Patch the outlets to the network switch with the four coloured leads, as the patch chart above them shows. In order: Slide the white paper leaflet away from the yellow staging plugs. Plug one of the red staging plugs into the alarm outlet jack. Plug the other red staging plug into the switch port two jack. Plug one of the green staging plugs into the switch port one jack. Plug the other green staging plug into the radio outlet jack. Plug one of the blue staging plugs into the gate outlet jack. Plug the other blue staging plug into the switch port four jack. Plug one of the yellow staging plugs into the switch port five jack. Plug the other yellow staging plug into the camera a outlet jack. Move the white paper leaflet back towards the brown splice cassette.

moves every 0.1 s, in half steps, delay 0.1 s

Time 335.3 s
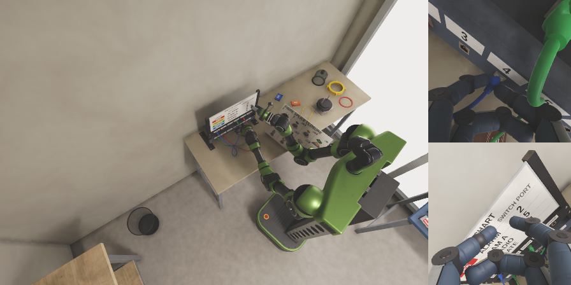C563 R558819475455542578576565509000t500488646i512521646m488478598e643875406 L537907485449569552547471584000t500501641i512480646m488521597e584867359

L497504505498486513500
L497504507498488513500
L494504508
L491502509
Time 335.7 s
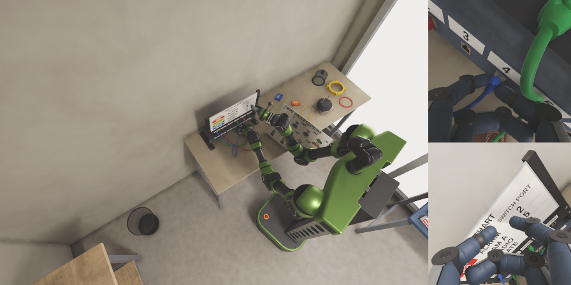C563 R558819475455542578576565509000t500488646i512521646m488478598e643875406 L537908485443566549543474586000t500502641i512480647m488521597e585867360

L490502511
L489500513
L490500511
L491500509
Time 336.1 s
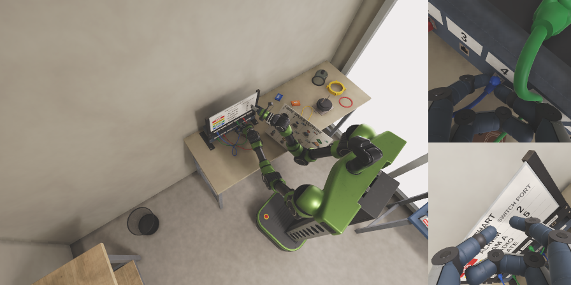C563 R558819475455542578576565509000t500488646i512521646m488478598e643875406 L536908486442565548543475587000t500501641i512480647m488521597e585866361

hold
hold
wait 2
L494502504
L495500502
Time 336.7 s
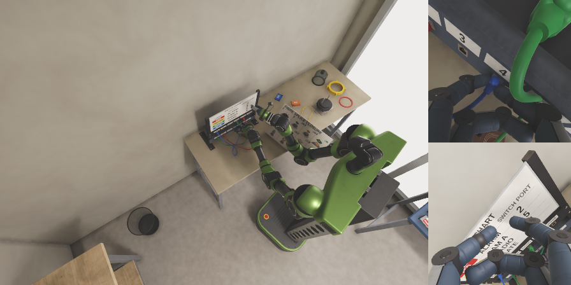C563 R558819475455542578576565509000t500488646i512521646m488478598e643875406 L536908486442565548543475587000t500501641i512480647m488521597e585865362

L496500498
L497500496
hold
hold
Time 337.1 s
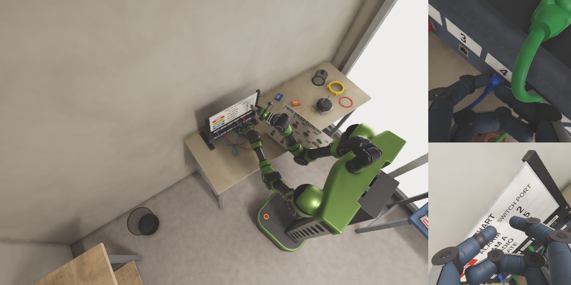C563 R557820475455543578576565509000t500488646i512521646m488478598e643875406 L536908486442565548543475586000t500502642i512480647m488521597e585866361

hold
Lt500512505i500487500
Lt500519507i500481499
Lt500525508
Lt500528508i500489500
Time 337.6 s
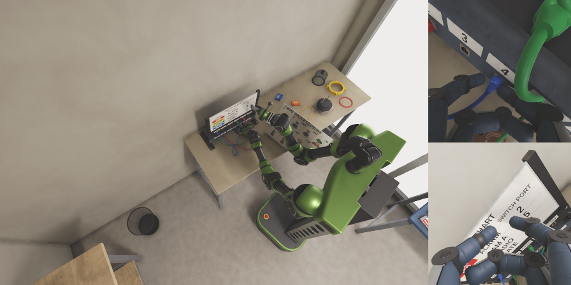C563 R557819475455542578576565509000t500488646i512521646m488478598e643875406 L536908485442566548543475587000t500506643i512469646m488522597e585866361

Lt500530508i500503501
Lt500530507i500508501
hold
Lt500527506i500505500
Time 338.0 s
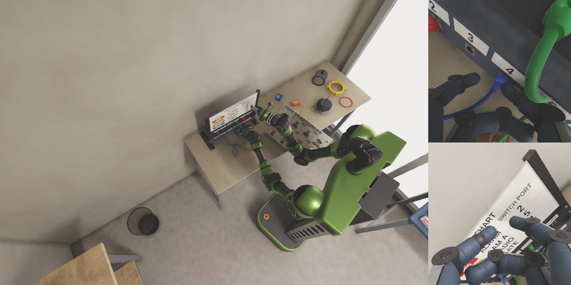C563 R557819474455542578576564509000t500488646i512521646m488478598e643875406 L536908484442566548543475587000t500511646i512468647m488522597e585867360

Lt500525505
Lt500523505
Lt500522504
Lt500521504
Lt500520504
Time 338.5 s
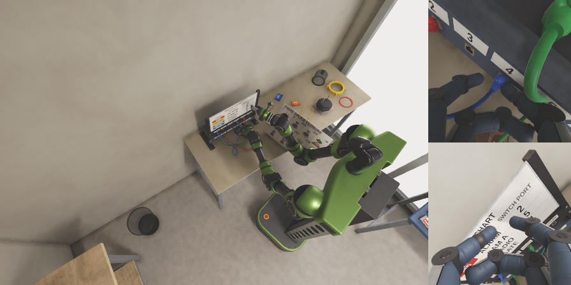C563 R557819475455542578576564509000t500488646i512521646m488478598e643875406 L536908484442566548543475587000t500510645i512472647m488522597e585867360

Lt500520504
R500498500501498498500 L501496507t500519505
R497494496504496495500 L505492504499502502500
R493484492509490491500 L509486495499508502500t500519506
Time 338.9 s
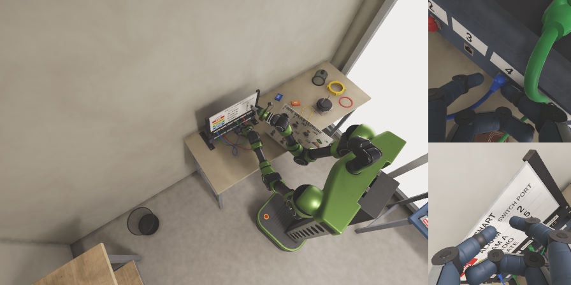C563 R557819475455542578576564510000t500488646i512521646m488478598e643875406 L536908484442566548543475587000t500510645i512472647m488522597e585867360

R486476487513484486500 L514478485500514500500t500517506
R483468481518480482500 L508470470500518500500t500513505
R480466477521476479500 L498464454499520497500t500502502
R479464474524474478500 L483460439497518496500t500488497
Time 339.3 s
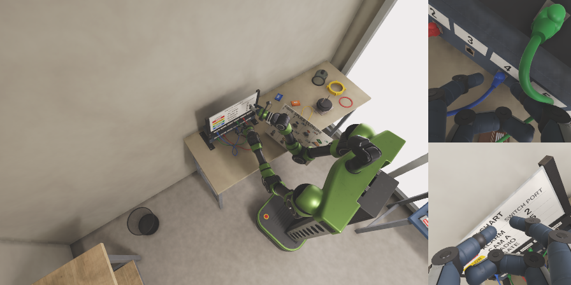C563 R554815473451540577580556522000t500488646i512521646m488478598e640873408 L538904481446566552550476583010t500524650i512472647m488522597e586870356

R478462476527474477500 L469456427498518495500t500485495
R478464476528472478500 L461446425497516496500t500488495i500499500
R479464479527472480500 L461438425499518497500
R479466479528472483500 L466428432501520498500
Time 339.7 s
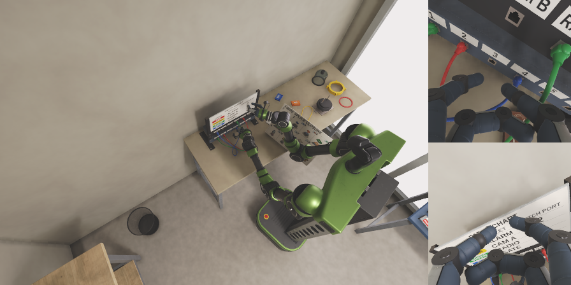C563 R550809469443535575581539543000t500488646i512521646m488478598e636870411 L533896469454568556558475578000t500510646i512471647m488522597e584874347

R481466480530472483500 L472418438502522501500
R481468480529472485500 L479410443505522503500
R483468481529472485500 L480408444511518505500
R483468481530472488500 L480410441519508502500
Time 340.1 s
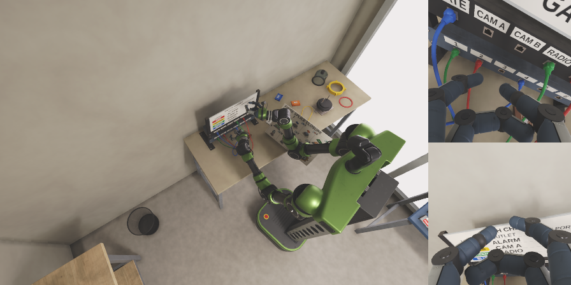C563 R546803465434528570575521562000t500488646i512521646m488478598e632867414 L528882458461567564568474569000t500508645i512471647m488522597e581876341

R483468481530472488500 L475412437526496501500
R483470481532470489500 L469414432534486499500
R485470481531470491500 L464418427539478497500
R484470483531470491500 L460420423541474493500
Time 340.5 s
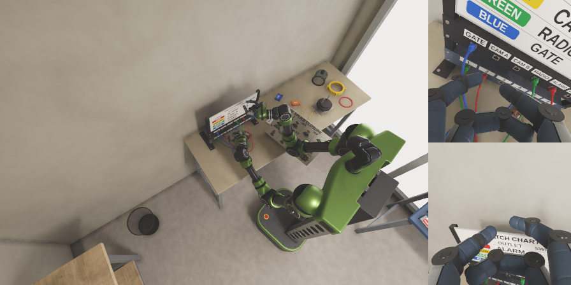C563 R543798462426521563565505575000t500488646i512521646m488478598e629863418 L524868449460557572568466565000t500508645i512471647m488522597e581878334

R484470483530470492500 L457422419541472493500
R484470483530470492500 L453426417540470491500
R484470483531470495500 L451428414540470491500
R485470484530468497500 L448432410540468491500
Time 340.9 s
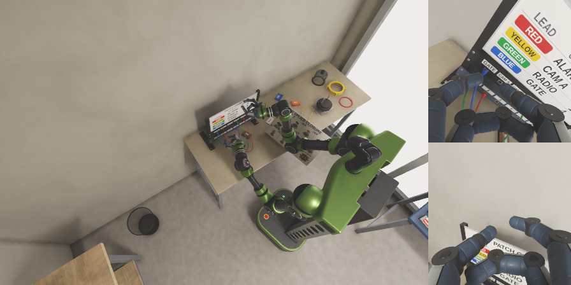C563 R539792459415513550548484586000t500488646i512521646m488478598e627860423 L514852433448539577553444564000t500508645i512471647m488522597e585881325

R485470484529468496500 L444434409540468491500
R485472486529468496500 L442438408538468490500
R485472486528466498500 L441440405538468490500
R483472485527466500500 L438446403539468488500
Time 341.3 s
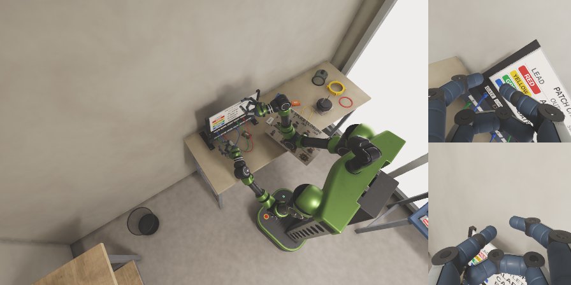C563 R535787456406507534530466589000t500488646i512521646m488478598e624855428 L504840417436524573537426557000t500508645i512471647m488522597e589883318

R483470485527464500500 L436450402539468488500
R485472486524466501500 L434456402539468488500
R488474488520468501500 L433460399537468487500
R489480490515476501500 L432462398537468487500
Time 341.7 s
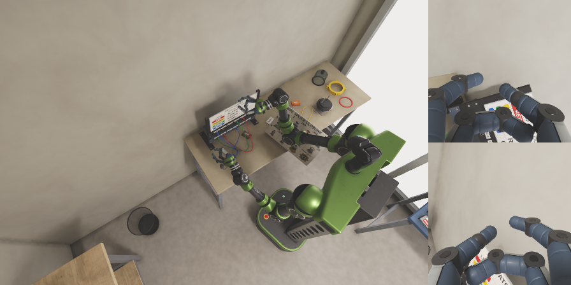C563 R532782453401504514511452587000t500488646i512521646m488478598e622848433 L492831399424513564521412543000t500508645i512471647m488522597e592883314

R493484492511482501500 L432464398537468487500
L431466400538468490500
R502496496503496499500 L429466399538468490500
R503498499 L427466398538468490500
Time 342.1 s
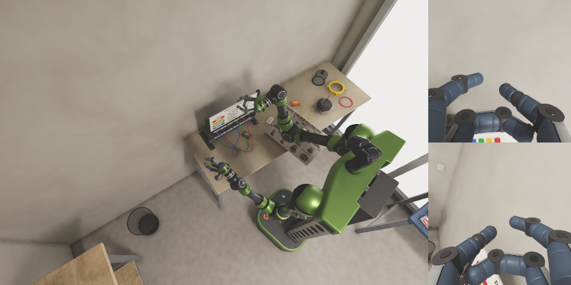C563 R530780452400503504502447585000t500488646i512521646m488478598e620844436 L479825381414506551507403523000t500508645i512471647m488522597e591883313

L428464396540468491500
L428464396540468491500
L428464396540470491500
L426464395540470491500
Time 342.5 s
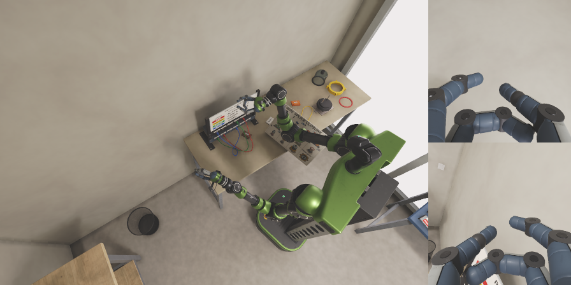C563 R530780452400503504502447585000t500488646i512521646m488478598e620843436 L467820364407502537499400502000t500508645i512471647m488522597e586883314

L426462395542472491500
L426462395542472491500
L426462395542472491500
L426462395542472491500
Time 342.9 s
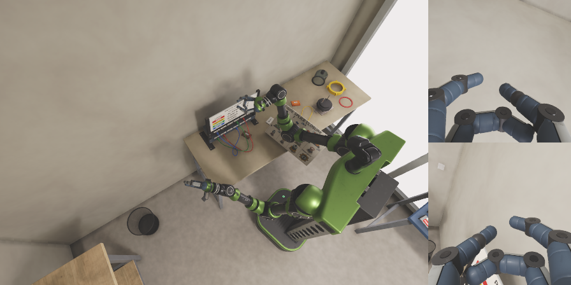C563 R530780452400503504502447585000t500488646i512521646m488478598e620843436 L451813343402500519495404473000t500508645i512471647m488522597e576880316

L426462395542472491500
L426460395542474491500
L426460395540474491500
L424460395540474491500
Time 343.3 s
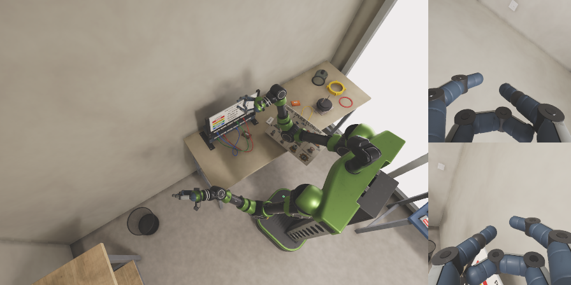C563 R530780452400503504502447585000t500488646i512521646m488478598e620843436 L437807323400503503496414449000t500508645i512471647m488522597e562875317

L424460395541476489500
L426460395541476489500
L426458395541476489500
L430460402537478487500
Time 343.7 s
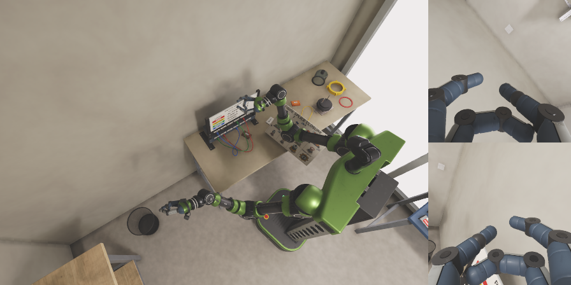C563 R530780452400503504502447585000t500488646i512521646m488478598e620843436 L423801304401510490500430428000t500508645i512471647m488522597e545866315

L437462410535480488500
L453470428526484488500
L469478449520488492500
L484486472
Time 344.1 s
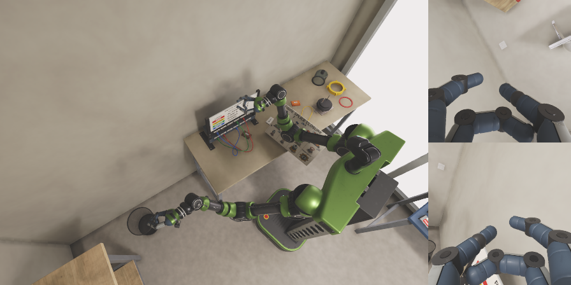C563 R530780452400503504502447585000t500488646i512521646m488478598e620843436 L412796289404520482504446416000t500508645i512471647m488522597e530853311

hold
R504498500
hold
hold
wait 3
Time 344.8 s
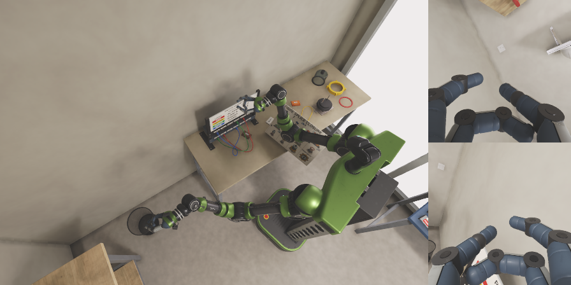C563 R530780452400503504502447585000t500488646i512521646m488478598e620843436 L410795286404522481505448415000t500508645i512471647m488522597e527849310

L506496501
hold
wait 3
R504492500 L504492500
R504478500e499480502 L504478500e496478503
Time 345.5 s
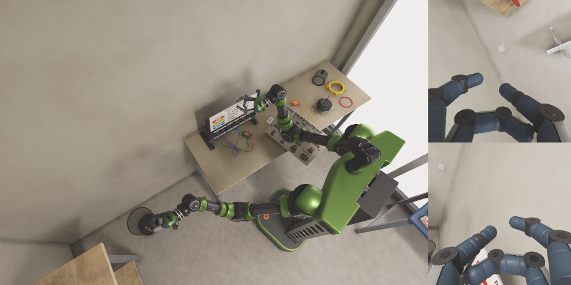C563 R530780452400503504502447585000t500488646i512521646m488478598e620843436 L410795286404522481505448415000t500508645i512471647m488522597e527849310

R504460500e499462502 L504458500e496460503
R504444500e499446502 L504442500e495444502
R504438500e496442503 L504436500e495440502
R504442500e496444503 L504438500e495442502
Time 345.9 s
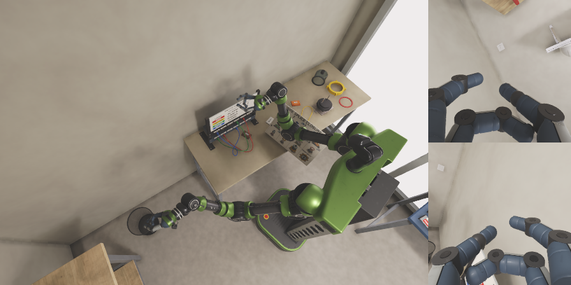C563 R530774452400503504502447585000t500488646i512521646m488478598e619838437 L410789286404522481505448415000t500508645i512471647m488522597e527844310

R504448500e499448502 L504446500e496446503
R504452500e500452500 L504450500e499448502
R504454500e503454499 L504452500e501450503
R504464500e504462495 L504462500e504456502
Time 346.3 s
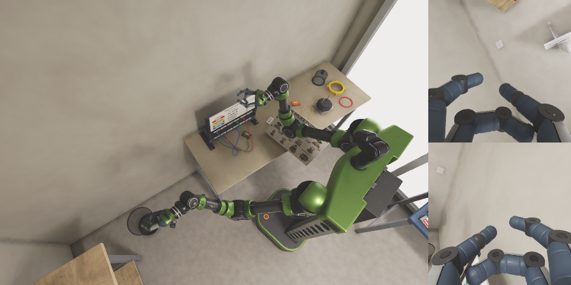C563 R530764452400503504502447585000t500488646i512521646m488478598e619828437 L410779286404522481505448415000t500508645i512471647m488522597e527834310

hold
hold
hold
hold
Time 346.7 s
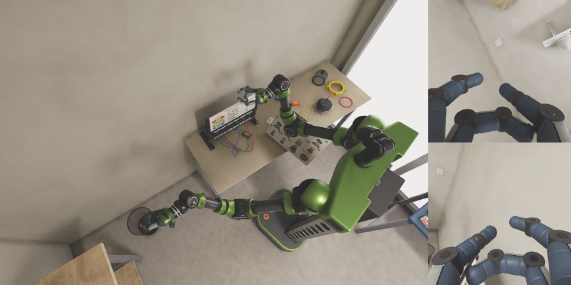C563 R530760452400503504502447585000t500488646i512521646m488478598e620824436 L410775286404522481505448415000t500508645i512471647m488522597e528829310

hold
hold
B499498500
B496490500
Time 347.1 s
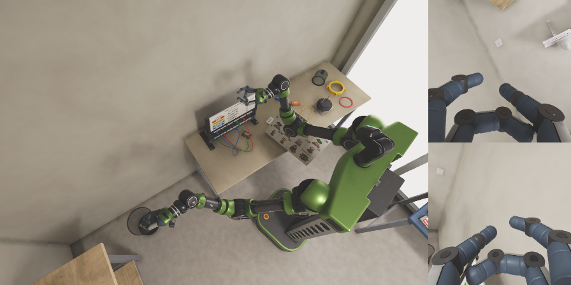C563 R530760452400503504502447585000t500488646i512521646m488478598e620824436 L410775287404522481505448415000t500508645i512471647m488522597e527829310

B492476500
L513490504500500500500 B487462501
B483452501
L521484508 B481447501
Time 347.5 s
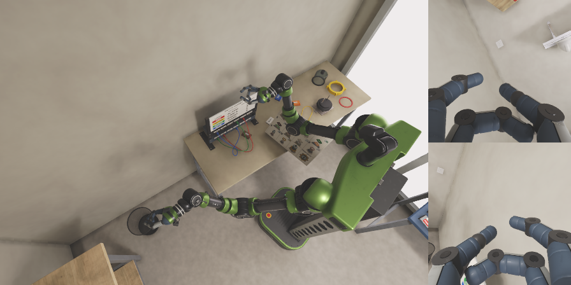C563 R537760455400504504502447585000t500488646i512521646m488478598e629824441 L417776289405523481505448415000t500508645i512471647m488522597e536829314

B482448500
B484454500
B488466501
B493480501
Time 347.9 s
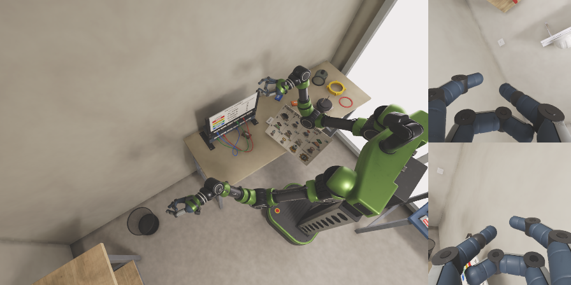C563 R562760467400503504502447585000t500488646i512521646m488478598e649823451 L443773302404522481506448415000t500508645i512471647m488522597e557829324

B498492500
B500490500
B499478500
B497462501
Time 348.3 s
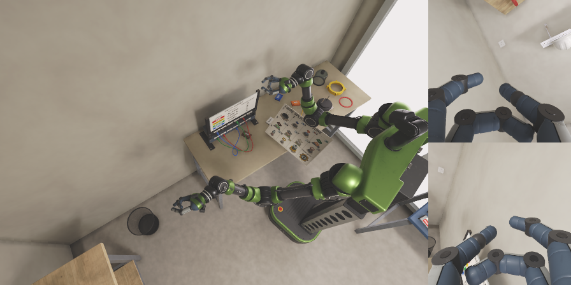C563 R565760469400503504501447585000t500488646i512521646m488478598e655823454 L445775303405523480505448415000t500508645i512471647m488522597e563829327

B496450501
B496442500
B495439500
B495440501
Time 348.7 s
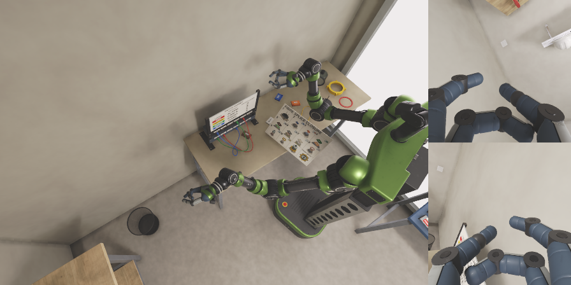C563 R577760479400503504502447585000t500488646i512521646m488478598e671824468 L458775313405522480505448415000t500508645i512471647m488522597e578829341

B496445501
B497454501
B497465500
B498477500
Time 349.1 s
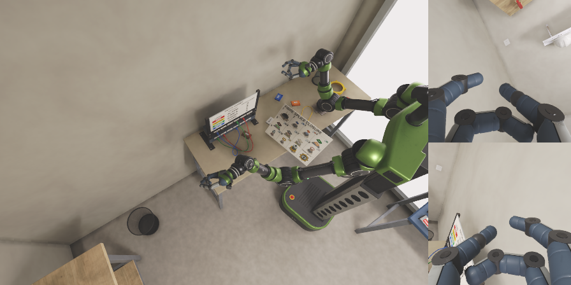C563 R599760498400503504501447585000t500488646i512521646m488478598e688823483 L480774332405522480506448415000t500508645i512471647m488522597e596829356

B499489500
B501491500
B503482500
B504468501
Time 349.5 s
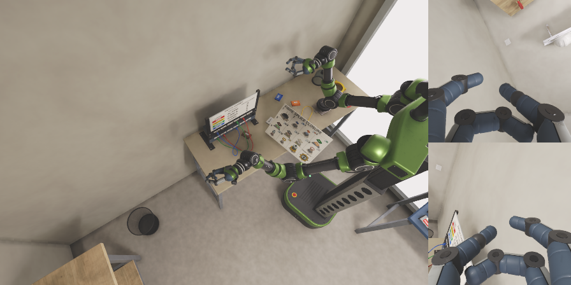C563 R604760503400503504501447585000t500488646i512521646m488478598e693823488 L486774336405522480506448415000t500508645i512471647m488522597e602829361

B505455501
B507445501
B508439501
B508439501
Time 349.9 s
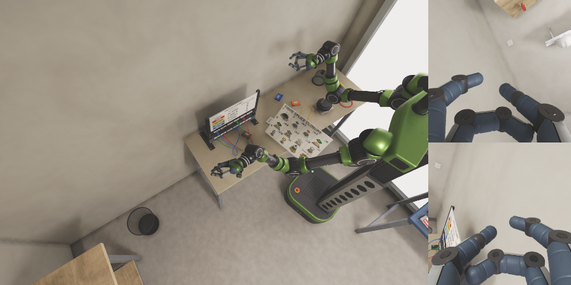C563 R613760516400503503501447585000t500488646i512521646m488478598e704824503 L495775349405522480506448415000t500508645i512471647m488522597e613829375

B507442501
B507448502
B506456502
B504467501
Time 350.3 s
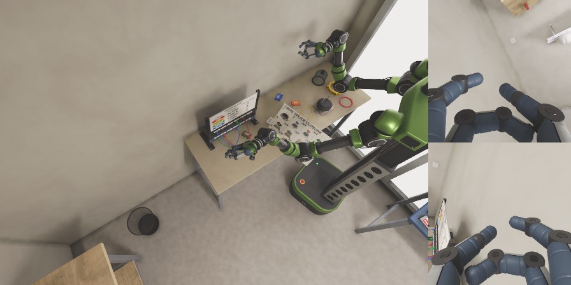C563 R630760538400503503501447585000t500488646i512521646m488478598e719823522 L512774370405522479506448415000t500508645i512471647m488522597e628829395

B502480500
B501491499
B503490499
B508479500
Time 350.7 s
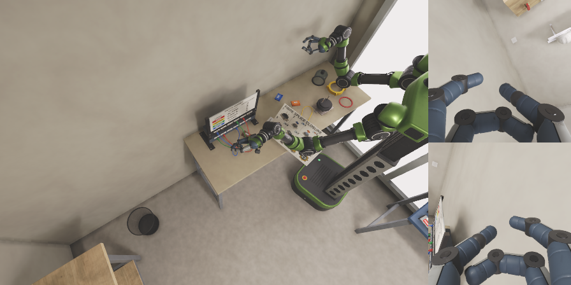C563 R636760546400503503501447585000t500488646i512521646m488478598e725823530 L519774378405522479507448415000t500508645i512471647m488522597e634829403

B513464501
B516453501
B518445500
B519443500
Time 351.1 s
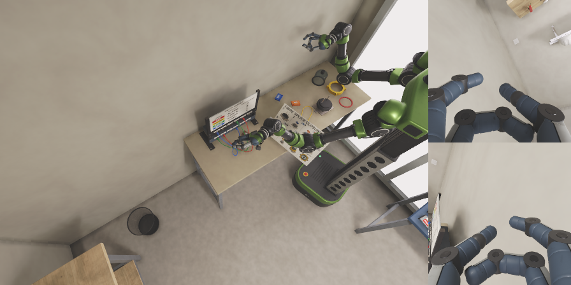C563 R639760555400504503500446584000t500488646i512521646m488478598e731824544 L522776388405523479506449414000t500508645i512471647m488522597e640829416

B518446500
B516453500
B513463501
B508476501
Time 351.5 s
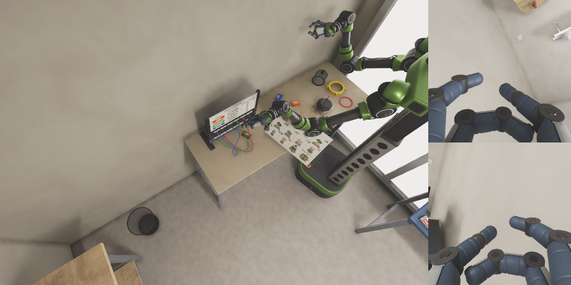C563 R653760582400503503501447585000t500488646i512521646m488478598e741823566 L536773415405522479507448415000t500508645i512471647m488522597e651829438

B503490500
hold
hold
hold
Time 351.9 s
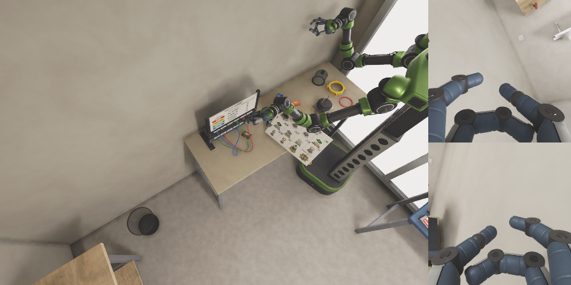C563 R655760586400503503501447585000t500488646i512521646m488478598e744823572 L538774419405522479507448415000t500508645i512471647m488522597e654829444

hold
hold
hold
hold
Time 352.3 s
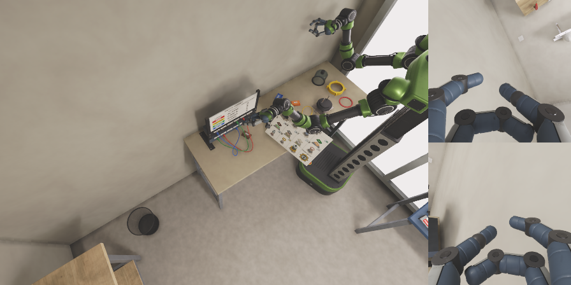C563 R654760585400503503500447585000t500488646i512521646m488478598e744823572 L537775418405522479506448415000t500508645i512471647m488522597e654829444

hold
hold
hold
hold
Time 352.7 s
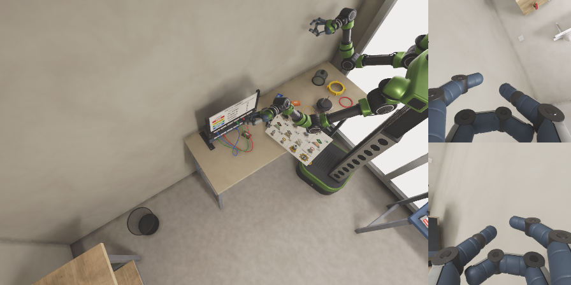C563 R654760586400503503501447585000t500488646i512521646m488478598e744823572 L537775418405522479507448415000t500508645i512471647m488522597e654829444

R506510496
R511522487498498499500
R512546470497496496500
R515566454496494494500
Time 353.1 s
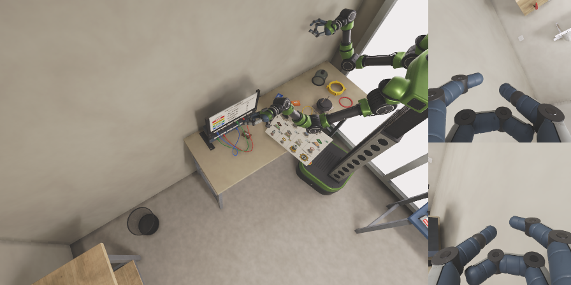C563 R654762585400503502500447585000t500488646i512521646m488478598e744825571 L537775418405522479507448415000t500508645i512471647m488522597e654829444

R520586441495492491500
R523598433495490491500
R524604432494490488500
R521606433493490488500
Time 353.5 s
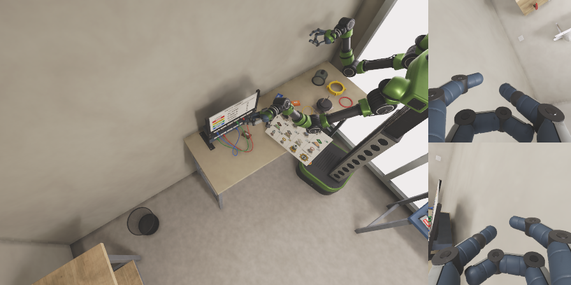C563 R657773577400507499495449586000t500488646i512521646m488478598e749835564 L537775418405522479506448415000t500508645i512471647m488522597e654829444

R521606433492490485500
R521606433490488484500
R522606431491488482500
R522606431491488482500
